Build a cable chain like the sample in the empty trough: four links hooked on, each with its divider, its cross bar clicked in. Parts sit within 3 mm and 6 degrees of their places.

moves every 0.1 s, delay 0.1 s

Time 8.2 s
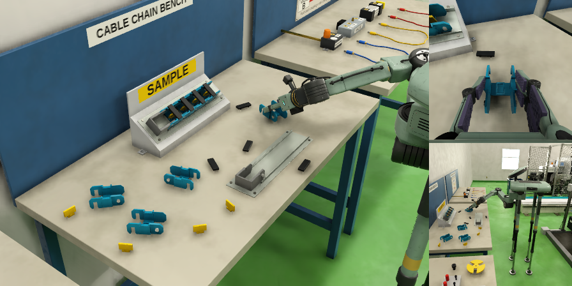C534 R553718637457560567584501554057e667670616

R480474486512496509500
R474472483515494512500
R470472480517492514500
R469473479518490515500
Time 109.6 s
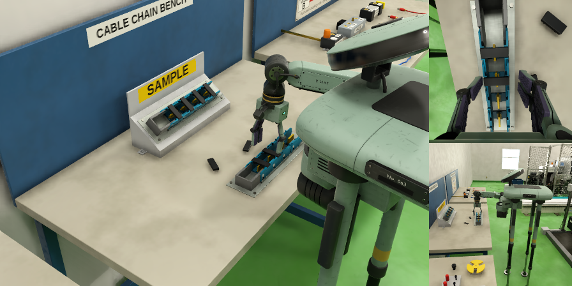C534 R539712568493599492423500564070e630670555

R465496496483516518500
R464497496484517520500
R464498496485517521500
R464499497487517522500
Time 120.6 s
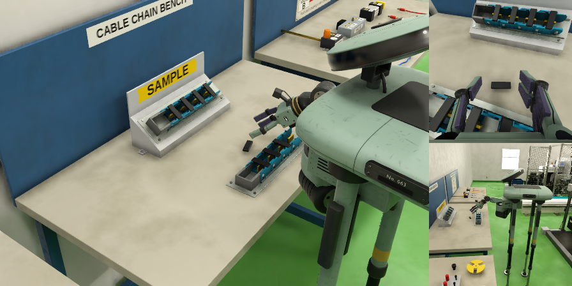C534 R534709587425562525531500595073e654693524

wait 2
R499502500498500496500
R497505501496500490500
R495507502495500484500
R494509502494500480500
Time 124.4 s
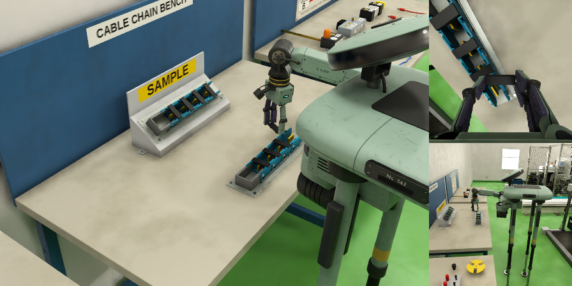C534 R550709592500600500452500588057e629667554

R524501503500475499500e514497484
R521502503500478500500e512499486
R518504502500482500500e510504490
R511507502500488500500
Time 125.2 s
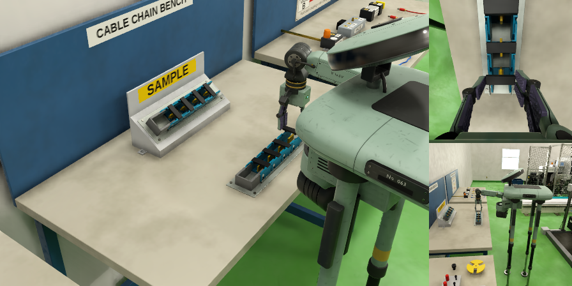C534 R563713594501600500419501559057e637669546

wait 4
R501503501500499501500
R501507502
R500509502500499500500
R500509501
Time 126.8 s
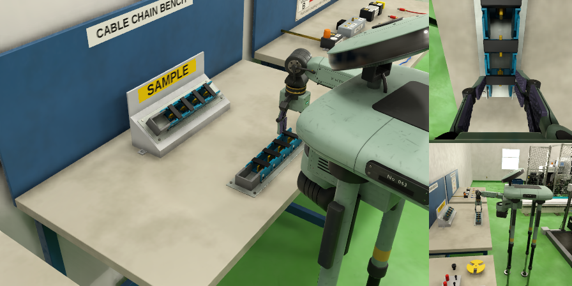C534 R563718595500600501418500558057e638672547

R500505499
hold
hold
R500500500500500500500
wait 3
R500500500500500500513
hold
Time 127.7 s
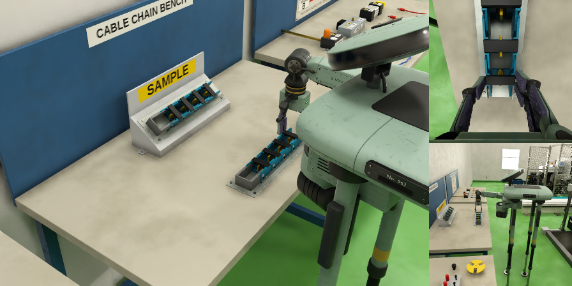C534 R563718595500600500418500558057e638672547

hold
hold
R500497500
R499488499
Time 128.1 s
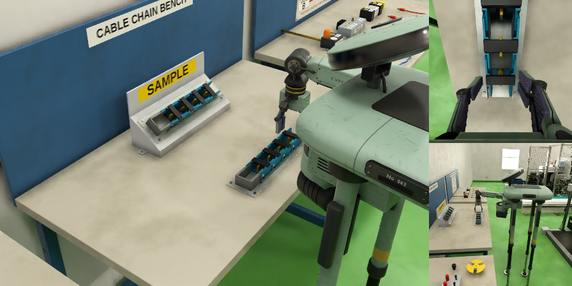C534 R563718595500600500418500558070e638671547

R496478494
R489471483
R480469472
R472473462
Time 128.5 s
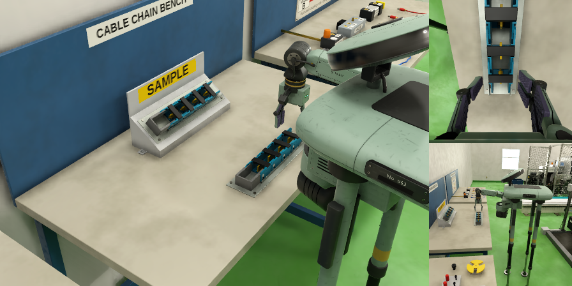C534 R560709591500600500418500558070e637667546

R469478456
R470483457
R474488464e487482503
R481492474e490486502
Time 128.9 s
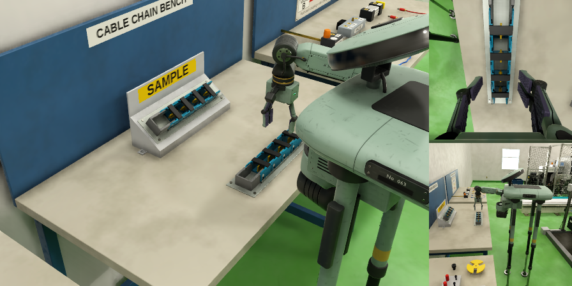C534 R548699574500600501418500558070e632658547

R488495484e493492502
Re498498501
R499500499
hold
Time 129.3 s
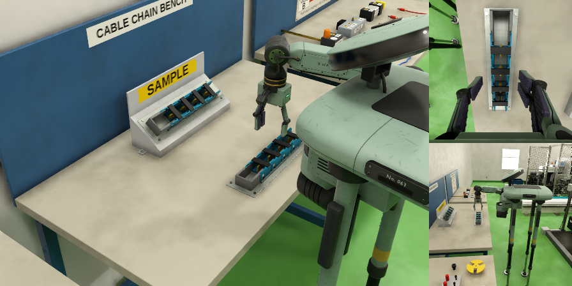C534 R542696566500600501418500558070e629654548

hold
hold
hold
hold
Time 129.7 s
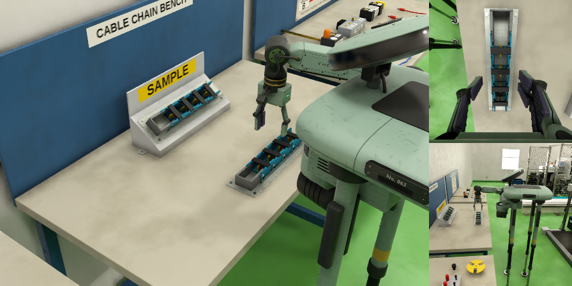C534 R542696566500600500418500558070e629654548

hold
hold
hold
hold
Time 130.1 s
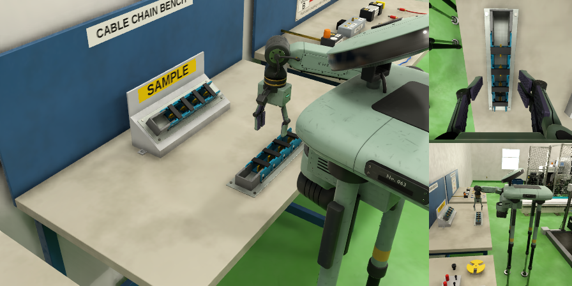C534 R543696566500600500418500558070e629654548

done
